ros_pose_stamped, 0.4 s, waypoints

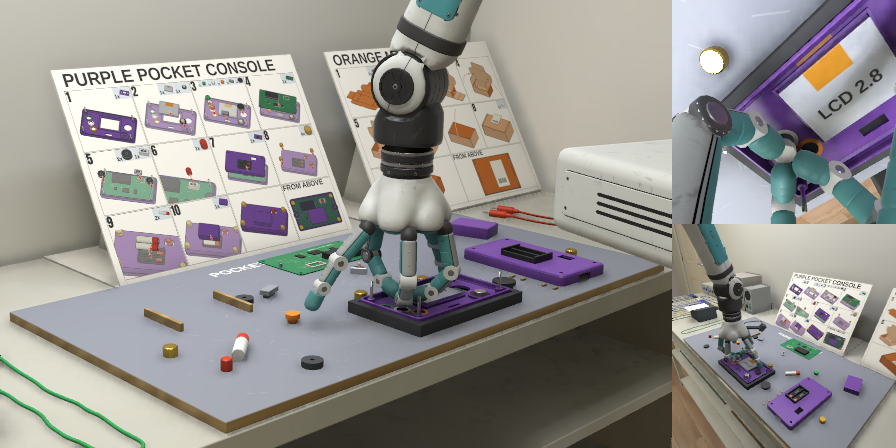R 389 240 33, 0 0 -100, -98 -18 0, 12, tips 0 -13 132, 103 -34 137, 8 11 132, -9 11 132, -104 -34 137. Base. Camera -617 859 424, 86 -45 -25, -46 -89 2
pose: {position: {x: 0.3890, y: 0.2400, z: 0.0332}, orientation: {x: 0.769, y: -0.639, z: 0.000, w: 0.000}}
gripper: {position: 0.0118}
thumb: {thumb_x: 0.0000, thumb_y: -0.0133, thumb_z: 0.1321}
index: {index_x: 0.1034, index_y: -0.0337, index_z: 0.1366}
middle: {middle_x: 0.0083, middle_y: 0.0115, middle_z: 0.1322}
ring: {ring_x: -0.0086, ring_y: 0.0112, ring_z: 0.1323}
little: {little_x: -0.1036, little_y: -0.0338, little_z: 0.1365}
base: {forward: 0.0000, left: 0.0000, turn_left: 0.000}

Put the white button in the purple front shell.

pose: {position: {x: 0.3890, y: 0.2407, z: 0.0230}, orientation: {x: 0.768, y: -0.641, z: -0.001, w: -0.001}}
gripper: {position: 0.0096}
thumb: {thumb_x: 0.0000, thumb_y: -0.0122, thumb_z: 0.1313}
index: {index_x: 0.1031, index_y: -0.0336, index_z: 0.1368}
middle: {middle_x: 0.0076, middle_y: 0.0103, middle_z: 0.1311}
ring: {ring_x: -0.0079, ring_y: 0.0110, ring_z: 0.1314}
little: {little_x: -0.1034, little_y: -0.0335, little_z: 0.1361}
base: {forward: -0.0001, left: 0.0001, turn_left: 0.000}
